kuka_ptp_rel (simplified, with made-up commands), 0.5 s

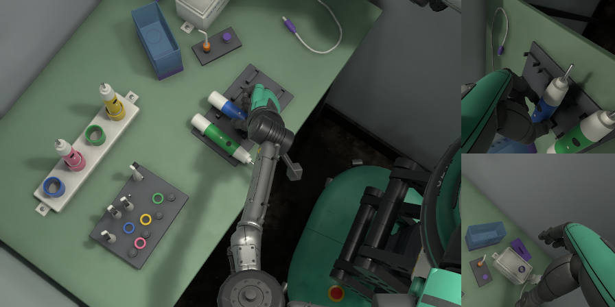R joints 66 27 -21 96 34 -109 22, 575 -224 354, 0 0 -100, 100 0 0, 96, tips 15 -12 123, 21 106 124, 4 106 125, -13 107 122, -28 104 102. L joints 90 24 -111 100 56 -37 -26, 481 -48 50, 61 10 -78, 23 93 30, 12, tips 15 -27 124, 15 -64 126, 7 -44 69, -9 -40 61, -21 -39 55. Torso joints 285. Base. Camera 344 348 1309, 9 -24 -97, -91 -42 2

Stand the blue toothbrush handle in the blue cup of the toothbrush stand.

R: PTP_REL {A1 0.05, A2 -0.06, A3 -0.06, A4 -0.12, A5 -0.04, A6 0.04, A7 -0.01}
L: PTP_REL {A1 1.61, A2 6.37, A3 8.25, A4 7.76, A5 -3.63, A6 -2.25, A7 17.11}
L: GRIP(0.0)
L: SET_middle({middle_x 0.1, middle_y -0.2, middle_z -4.2})
L: SET_ring({ring_x 0.0, ring_y -0.7, ring_z -3.5})
L: SET_little({little_x -0.8, little_y -1.3, little_z -3.7})
